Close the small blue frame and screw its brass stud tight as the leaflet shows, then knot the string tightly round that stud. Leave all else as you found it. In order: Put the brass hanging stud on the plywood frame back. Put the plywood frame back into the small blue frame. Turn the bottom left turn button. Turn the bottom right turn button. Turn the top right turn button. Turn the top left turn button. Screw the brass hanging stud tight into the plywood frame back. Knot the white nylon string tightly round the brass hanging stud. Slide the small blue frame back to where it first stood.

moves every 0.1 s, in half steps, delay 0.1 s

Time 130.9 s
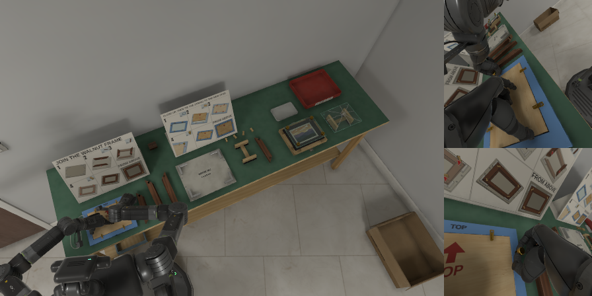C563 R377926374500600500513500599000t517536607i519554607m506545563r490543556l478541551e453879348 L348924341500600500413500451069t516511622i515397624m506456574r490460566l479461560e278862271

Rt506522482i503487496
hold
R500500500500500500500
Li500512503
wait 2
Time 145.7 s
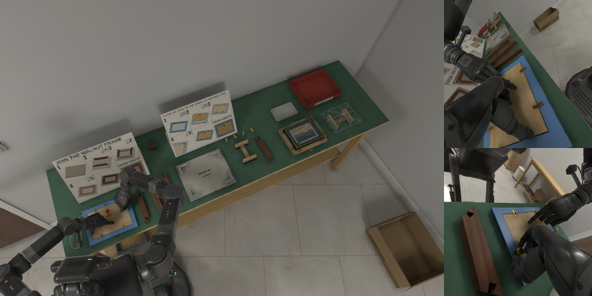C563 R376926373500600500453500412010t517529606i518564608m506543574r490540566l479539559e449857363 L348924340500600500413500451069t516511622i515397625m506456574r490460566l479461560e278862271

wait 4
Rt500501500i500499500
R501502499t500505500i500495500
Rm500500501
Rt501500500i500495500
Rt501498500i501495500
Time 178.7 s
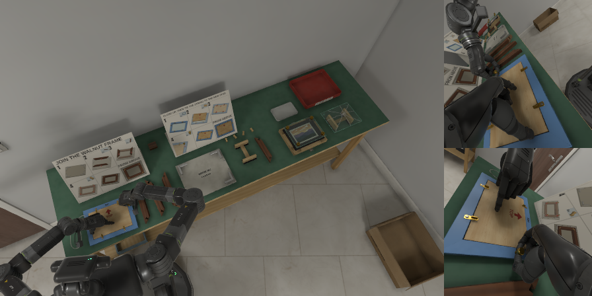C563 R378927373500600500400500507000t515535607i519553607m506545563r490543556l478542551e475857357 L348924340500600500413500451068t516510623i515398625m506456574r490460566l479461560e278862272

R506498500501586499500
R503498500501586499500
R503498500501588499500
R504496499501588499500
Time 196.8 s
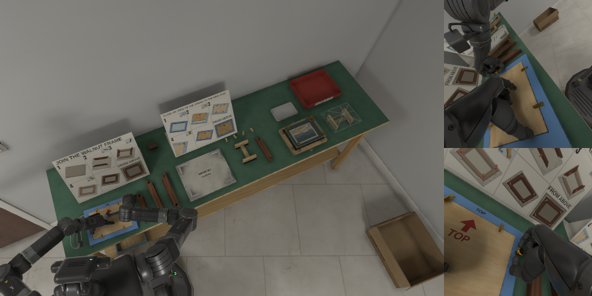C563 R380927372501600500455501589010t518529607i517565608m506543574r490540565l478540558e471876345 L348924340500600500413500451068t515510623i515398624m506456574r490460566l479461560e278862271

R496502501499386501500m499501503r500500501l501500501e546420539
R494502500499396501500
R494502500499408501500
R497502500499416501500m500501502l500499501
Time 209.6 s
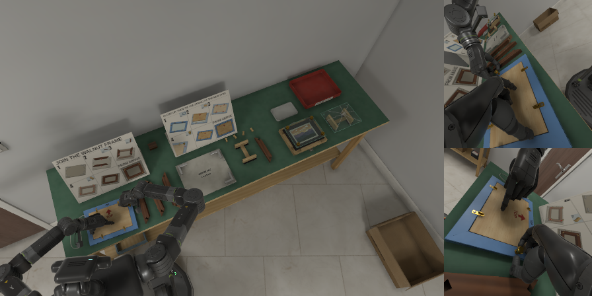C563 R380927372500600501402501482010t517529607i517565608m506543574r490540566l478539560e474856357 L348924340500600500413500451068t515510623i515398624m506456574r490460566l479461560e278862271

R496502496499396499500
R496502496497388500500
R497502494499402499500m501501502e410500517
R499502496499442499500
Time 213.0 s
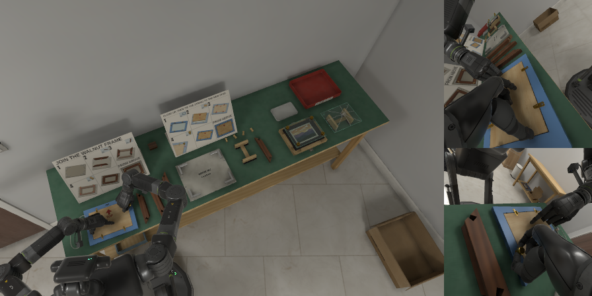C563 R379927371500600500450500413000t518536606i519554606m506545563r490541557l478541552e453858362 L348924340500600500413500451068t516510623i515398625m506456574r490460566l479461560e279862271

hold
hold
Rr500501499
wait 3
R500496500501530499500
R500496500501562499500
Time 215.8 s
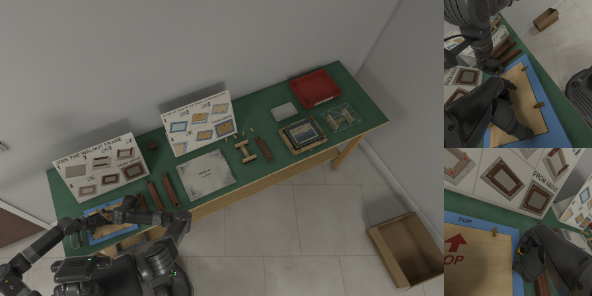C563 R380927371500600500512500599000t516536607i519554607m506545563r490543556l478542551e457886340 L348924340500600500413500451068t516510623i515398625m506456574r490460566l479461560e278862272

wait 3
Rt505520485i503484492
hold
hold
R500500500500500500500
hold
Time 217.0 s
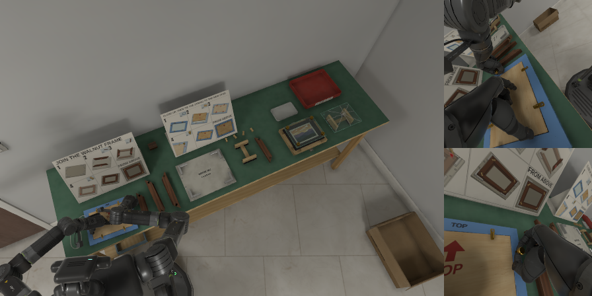C563 R380927372500600500517500599000t517536607i519554607m506545563r490543556l478542551e454887339 L348924340500600500413500451068t516510623i515398625m506456574r490460566l479461560e278862271

Rt499499500i499500500m500500499r500500499
R496500501i498501500r500500499
Rt500498499i499502500
Rt500497499i499503500
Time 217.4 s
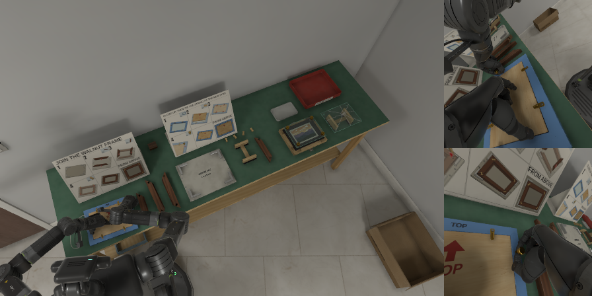C563 R380927371501600500517500599000t516535607i520554607m506545562r490543556l478542551e454887339 L348924340500600500413500451068t516510623i515398624m506456574r490460566l479461560e278862271

Rt501494501i499508501m500499503r500499502l500499501
Rt501493501i498511501m500499507r500499504l500498504
Rt501497500i498512502m500498507r500498507l500498506
Ri499505501m500500506
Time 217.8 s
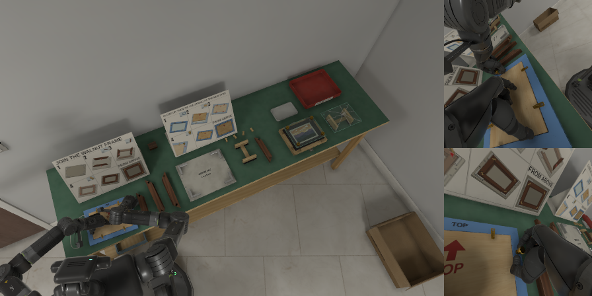C563 R380927371501600500517500599009t517529607i518562607m506544566r491542558l478541552e454887339 L348924340500600500413500451068t516510623i515398624m506456574r490460566l479461560e279862272

R499500501500490500500i500499500m500500505r499500504
R499498501499452501500t500501499m500500502r499500502l501500502
R497498503499412501500m500500503r500500502
R498500504500388500500m500501503r500500502l500500502e598438533
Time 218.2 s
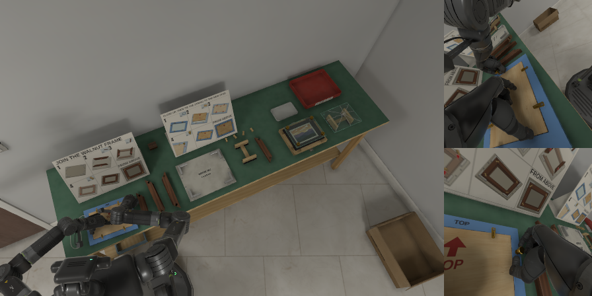C563 R380927371500600500498500600011t517529606i517565608m506543572r490541564l479539558e462884341 L348924340500600500413500451068t515510623i515398624m506456574r490460566l479461560e279862272

R497500503500380500500m500501504r500500502
R497500503497380500500l500500501
R496502501497382500500 Li499511502
R496502501499394501500m499501503e531420542
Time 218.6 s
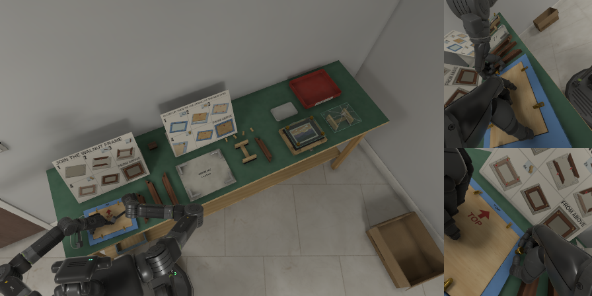C563 R380927372502600500428501569010t517529606i517565608m506543574r490541566l478539559e476870348 L348924340500600500413500451068t515510623i515398624m506456574r490460566l479461560e278862271

R496502501499406501500
R496502501499414501500
R496504501499418501500
R497504500499420501500m500500503
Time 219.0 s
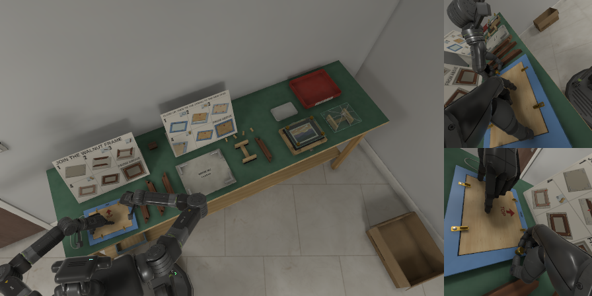C563 R380927372501600501402501520010t517529606i518565608m506544574r490541566l478539559e477860354 L348924340500600500413500451068t515510623i515398624m506456574r490460566l479461560e278862271

R496504498497416500500
R496502498499408499500
R494502497499400499500 Li499511502
R495502494499390499500m501501502
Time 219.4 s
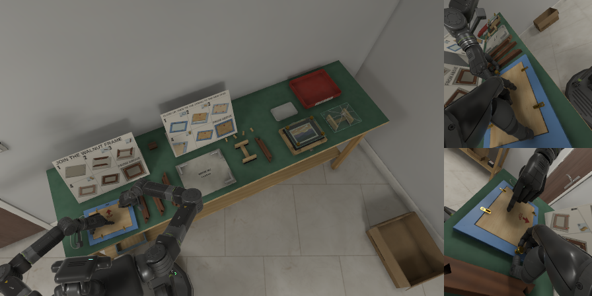C563 R379927372501600501406501466010t517529606i518565608m506543575r490541566l478539559e470857358 L348924340500600500413500451068t515510622i515398624m506456574r490460566l479461560e278862271

R496502493497390500500 Li499511502
R497502494497424500500m500501501
R500502497499466499500 Li499511503
Li499511503
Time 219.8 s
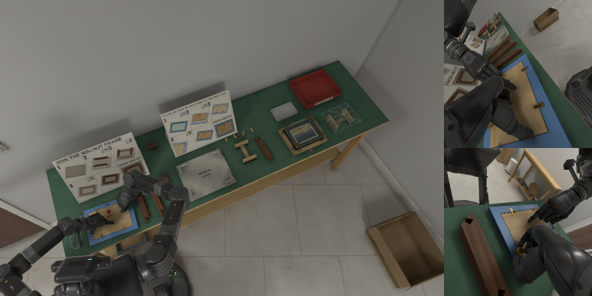C563 R378927371499600501447500415010t517529606i517565608m507544576r490541566l478539559e455859361 L348924340500600500413500451068t516510623i515398624m506456574r490460566l479461560e278862271

hold
Rm500500499
hold
hold
Li499510502
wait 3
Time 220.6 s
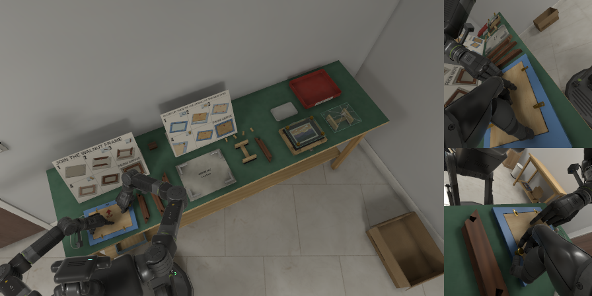C563 R379927371500600501450501413010t517529606i517565608m506544574r490541566l478539559e453859361 L348924340500600500413500451068t516510623i516398625m506456574r490460566l479461560e278862271

Rm500499499
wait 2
Rt500501500i500499500
Rt500505500i500495500
Li499511502
R501502501t501499500i501495500m500500501
Ri501495500m500500501
Rt500498500i500495500
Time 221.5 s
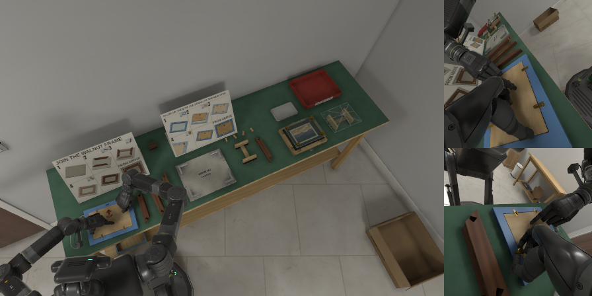C563 R379927371500600501450501414006t517531607i518560608m506543574r490541566l478539559e454859361 L348924340500600500413500451068t516510623i516398625m506456574r490460566l479461560e278862271

Rt500501499i500499499
Rt500509496i501493495m500500499r500500498l501500499
Rt502515493i503487491m500500497r500500497l501500497
Rt502517492i504484490m500500497r500500497
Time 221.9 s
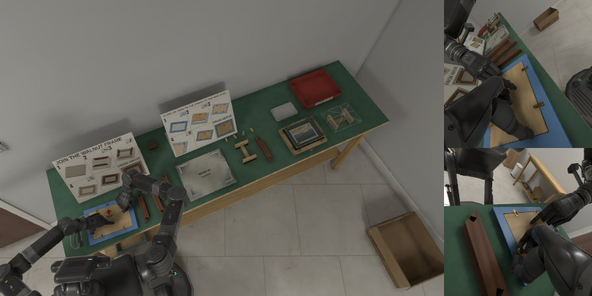C563 R379927371500600501450501414003t518532605i518557607m506544572r490541565l479539559e454859361 L348924340500600500413500451068t516510623i516398625m506456574r490460566l479461560e278862271

Rm500500497r500500497l501500497
Rt501517492i503485491m500500497r500500497 Li498511502
Rm500500497r500500497l500500498
Rt501518490i503485491m500500497r500500497l500500498
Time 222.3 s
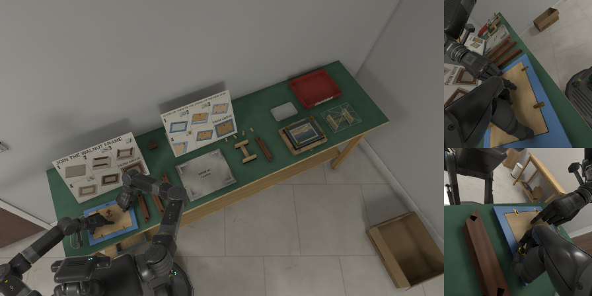C563 R379928371500600500450500414000t518535606i519554606m506544567r490540561l479539555e454859361 L348924340500600500413500451068t516510623i516398625m506456574r490460566l479461560e278862271

Rt501518489i503485491m500500497l500500498
Rr500501497l500501498
hold
Rt501518488i503484491m500501498l500501499
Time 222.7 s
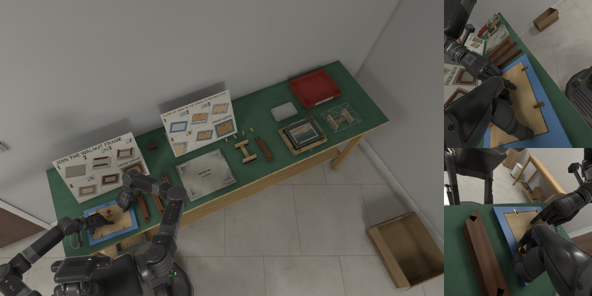C563 R379927371500600500450500414000t518536607i519554606m506544564r490541558l479540552e454859361 L348924340500600500413500451068t516510623i515398625m506456574r490460566l479461560e278862271

Rr500501499l500501499
hold
Rt501519487r499501499l500501499
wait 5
R500496500500504500500
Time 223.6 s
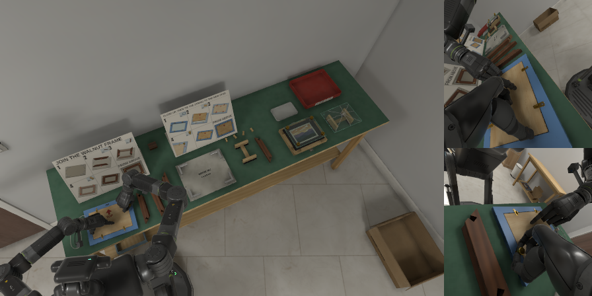C563 R379927371500600500450500414000t518536607i519554607m506545562r490542556l478542551e454859361 L348924340500600500413500451068t516510623i515398625m506456574r490460566l479461560e278862271

R500496500500530500500e528494498
R501496501500560500500
R501496501501578499500t502518487i503485492r500501499
R501496501501584499500t503519487
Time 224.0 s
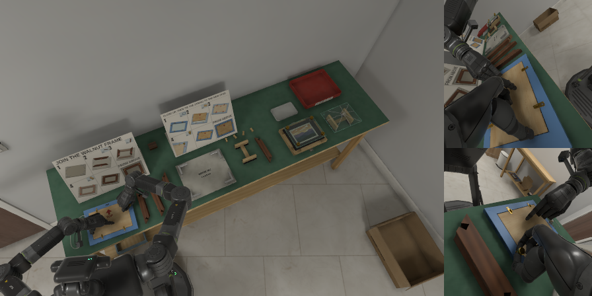C563 R379927371500600500430500429000t517536607i519554607m506545562r490542556l478542551e458859361 L348924340500600500413500451068t516510623i515398625m506456574r490460566l479461560e278862272

R501496501501586499500t504520486i503484491e567486487
R503496503501584501500
R503498503501584501500t504520485
R503498500500584500500e545508478
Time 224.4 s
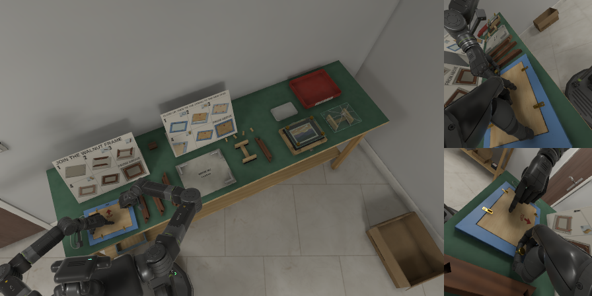C563 R379927372501600500402501483000t516536607i519554607m506545562r490543556l478542551e473857357 L348924340500600500413500451068t516510623i515398624m506456574r490460566l479461560e278862271

R503498500500584500500
R503498500500582500500
R503496500501582499500
R503496500501584499500
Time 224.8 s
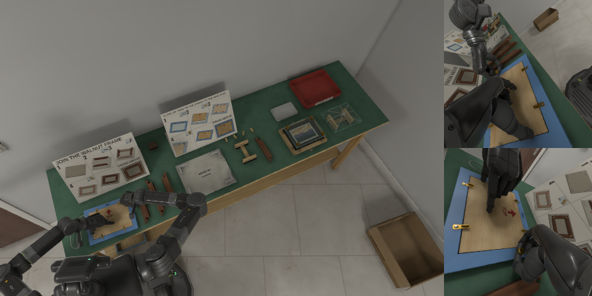C563 R379927372500600500404500529000t516536607i519554607m506545562r490543556l478542551e477860354 L348924340500600500413500451068t516510623i515398625m506456574r490460566l479461560e278862271

R503496500501586499500
R503496500500588500500
R503496500500586500500
R503496500500586500500
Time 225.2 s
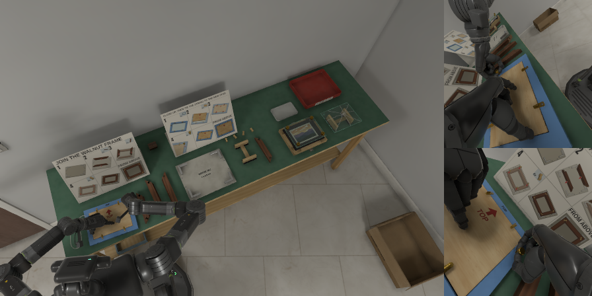C563 R380927372500600499440500580000t516536607i519554607m506545562r490543556l478542551e474873347 L348924340500600500413500451068t516510623i515398625m506456574r490460566l479461560e278862271

R501496499500586497500
R501496499500586497500
R501496499499586499500 Li498511502
R501496499500584500500t505520484i503485492e424538480
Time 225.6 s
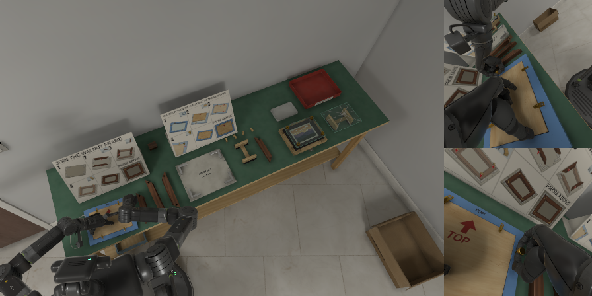C563 R380927372500600500492500600000t516536607i519554607m506545562r490543556l478542551e461883342 L348924340500600500413500451068t516510623i515398625m506456574r490460566l479461560e278862272

R501496499500558500500
R501496499499528499500
R501496499499508499500
hold
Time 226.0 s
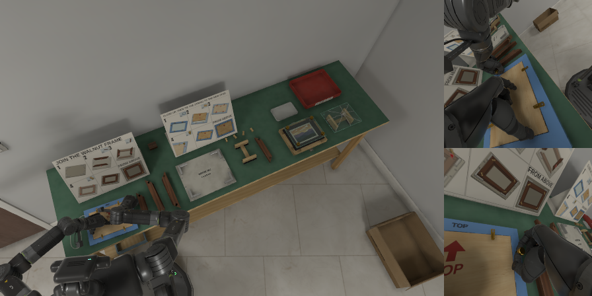C563 R380927371500600500517500599000t517536607i519554607m506545562r490543556l478542551e455886341 L348924340500600500413500451068t516510623i515398624m506456574r490460566l479461560e279862272

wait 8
Rt505521483i503485493
hold
hold
hold
hold
hold
Rt506522482
hold
hold
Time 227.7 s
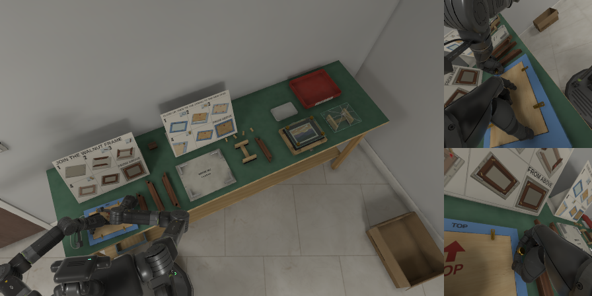C563 R380927371500600500517500599000t517536607i519554607m506545562r490543556l478542551e454886341 L348924340500600500413500451068t516510623i515398624m506456574r490460566l479461560e278862272

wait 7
Li497511502
hold
Rt505522481i503485494
hold
hold
Li498511502
hold
hold
hold
hold
hold
R501494499
Rt504518486i502489496
R500492500t502507496i501496499
Rt500499500i500500501
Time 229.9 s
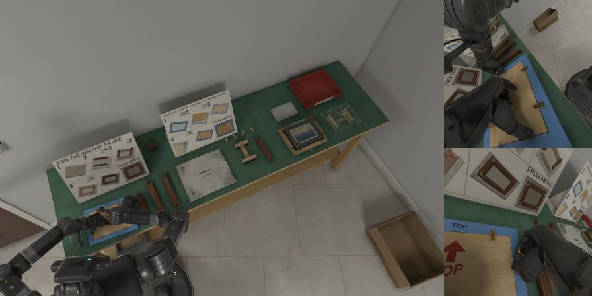C563 R380927371500600500517500599000t517536607i519554608m506545562r490543556l478542551e455886341 L348924340500600500413500451068t516510623i515398624m506456574r490460566l479461560e278862272

Rt500499500i500501500
R500494500t500498499i499502500
Rt500498499i499502500
Rt500496499i499506500m500499502r500499501l500499501
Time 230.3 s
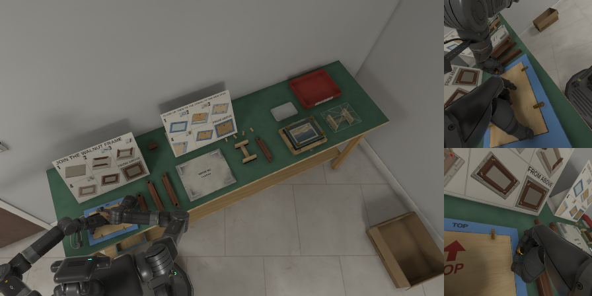C563 R380927371500600499517501599003t517533608i519556608m506545562r490543556l478542551e454886341 L348924340500600500413500451068t516510623i515398624m506456574r490460566l479461560e279862272

Rt501493500i499510499m500499506r500499502
Rt501496499i499511499m500498507r500498506l501498505
Rt500499499i499506499m500499507r500499504l501499504
R499500501500492500500i500500501m500500506l501499506
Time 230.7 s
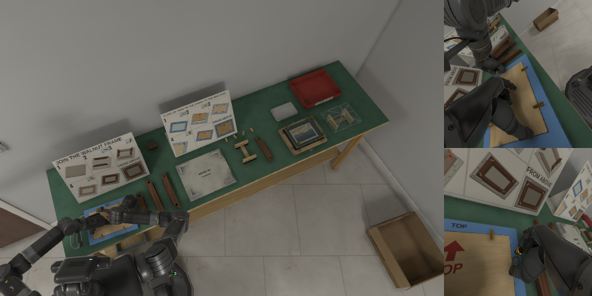C563 R380926371500600500517500598012t518528607i517566607m506543569r490541560l478540554e454886341 L348924340500600500413500451068t515510623i515398624m506456574r490460566l479461560e279862272

R497500503500456500500t500501500r500500502 Li499511502
R498500504500414500500t500501500i500498500l501499503
R498500504500388500500r500500502l500500502e599438531
R499500501499380501500r500500502
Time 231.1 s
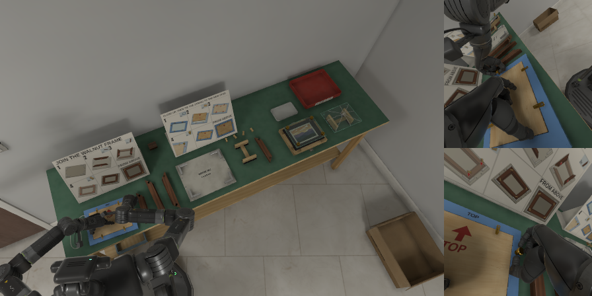C563 R380927371501600500481500598010t518529606i517565608m507543574r490541563l479539559e461883343 L348924340500600500413500451068t515510623i515398624m506456574r490460566l479461560e279862272

R497500503497380500500r500500502
R496498501497382500500r500500502
R496498501499392501500m500501501e532418541
R496498501498406504500
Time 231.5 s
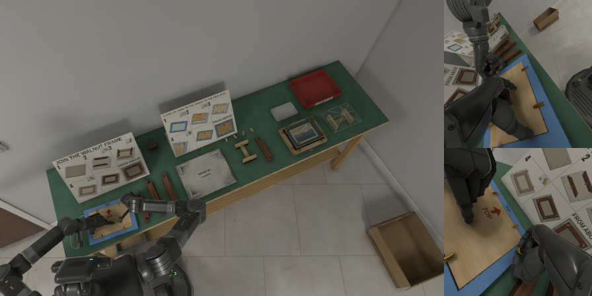C563 R380927371502600500417502556010t518529606i517565608m507543573r490541565l478539560e476869349 L348924340500600500413500451068t515510623i515398624m506456574r490460566l479461560e278862271

R497500503499416501500m499501502
R497500503499420501500
R497500503499420501500
R496500504499418501500m500500501
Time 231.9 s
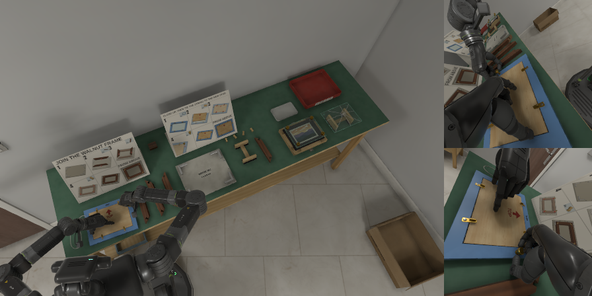C563 R380926371501600501400501503010t518529606i517565608m506544574r490541565l478539560e476857356 L348924340500600500413500451068t515510623i515398624m506456574r490460566l479461560e278862271

R496500501499412501500
R494500500499406501500
R494500497499396501500
R494500497500388500500
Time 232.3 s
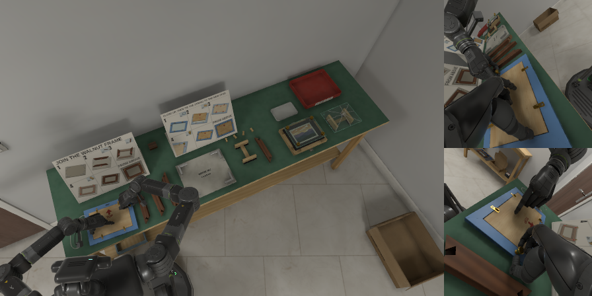C563 R379927372500600500416501446010t518529606i517565608m506544574r490541565l478539560e468857359 L348924340500600500413500451068t515510623i515398624m506456574r490460566l479461560e278862271

R496498498500414500500e422496515
R497498500500456500500
hold
Li499511503
